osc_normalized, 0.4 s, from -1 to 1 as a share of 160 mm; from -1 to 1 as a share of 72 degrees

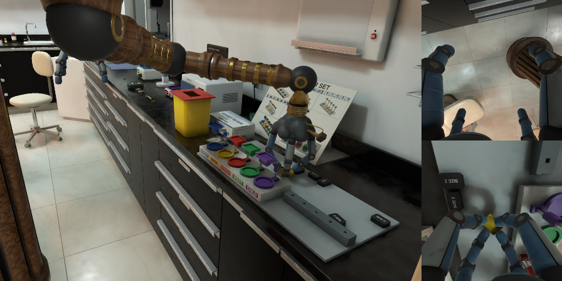R 579 -538 50, -1 3 -100, -19 98 3, 34, tips 0 -27 177, 21 0 177, 0 27 177, -20 0 177. L 507 267 263, 0 0 -100, 0 -100 0, 195, tips 0 110 179, 110 0 179, 0 -110 179, -110 0 179. Base. Camera -336 -696 506, 83 40 -39, 45 -89 4

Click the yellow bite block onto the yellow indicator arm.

[0.002, 0.002, 0.047, 0.000, 0.000, 0.000, 0.84, 0.000, 0.018, -0.007, -0.029, 0.003, -0.014, -0.001, -0.035, -0.015, 0.027, 0.002, -0.014, 0.000, 0.000, 0.000, 0.000, 0.000, 0.000, -1.00, 0.000, 0.000, 0.000, 0.000, 0.000, 0.000, 0.000, 0.000, 0.000, 0.000, 0.000, 0.000, 0.000, 0.000, 0.000]
